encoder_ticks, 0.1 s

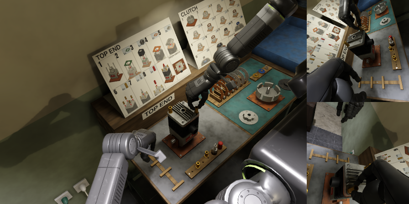R joints 137 19 -146 120 116 -7 9, 388 -34 1084, 0 0 -100, 48 88 0, 1, tips 14 35 124, 17 58 125, 7 45 62, -10 43 56, -22 42 51. L joints 104 81 -102 129 102 -54 -16, 339 238 1091, -1 0 -100, -50 87 0, 13, tips 15 -27 124, 15 -67 126, 7 -43 74, -10 -40 66, -21 -39 60. Torso joints 393. Base. Camera -42 435 1787, 58 -37 -72, -62 -78 -10
3603,2267,382,3410,3366,1969,2148,1,14,35,124,17,58,125,7,45,62,-10,43,56,-22,42,51,3231,2969,884,3510,3213,1433,1867,13,15,-27,124,15,-67,126,7,-43,74,-10,-40,66,-21,-39,60,393,0,0,2048

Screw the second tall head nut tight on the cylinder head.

3621,2243,373,3428,3021,1972,2561,0,19,52,118,19,43,119,7,45,62,-11,42,56,-21,42,51,3232,2970,884,3511,3213,1433,1867,13,15,-28,124,15,-66,126,7,-43,75,-10,-40,66,-21,-39,60,393,0,0,2048
